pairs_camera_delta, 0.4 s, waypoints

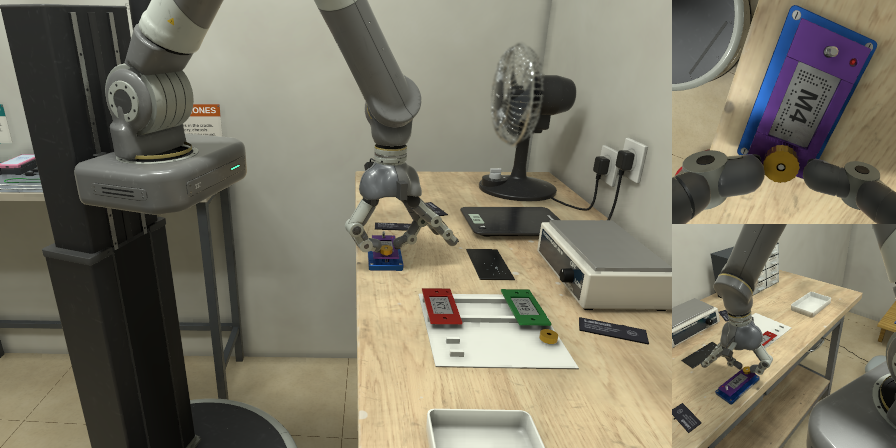R 100 47 999, 1 93 38, 96 -12 27, 25, tips 0 -25 158, 30 125 157, 0 23 160, -30 125 157. Camera 459, -1 -93 -38

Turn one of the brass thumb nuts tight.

position x=-1 y=+1 z=+0 rotation rx=-0.3 ry=-46.7 rz=-18.9 grip=+1 thumb thumb_x=+0 thumb_y=+0 thumb_z=+0 index index_x=+0 index_y=+0 index_z=+0 middle middle_x=+0 middle_y=+0 middle_z=+0 ring ring_x=+0 ring_y=+0 ring_z=+0
